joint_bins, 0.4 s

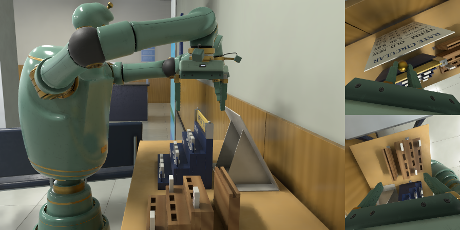R joints 124 47 -100 80 -120 126 -112, 548 -325 324, 0 0 -100, -98 -18 0, 108. L joints 104 10 -70 65 122 -125 70, 613 51 305, 19 -9 -98, -44 -90 0, 24. Torso joints 281. Base. Camera 580 -1152 441, -13 98 -17, 99 13 1

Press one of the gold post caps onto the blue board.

128 128 128 128 128 128 128 251 125 87 132 108 118 137 94 0 128 128 128 128
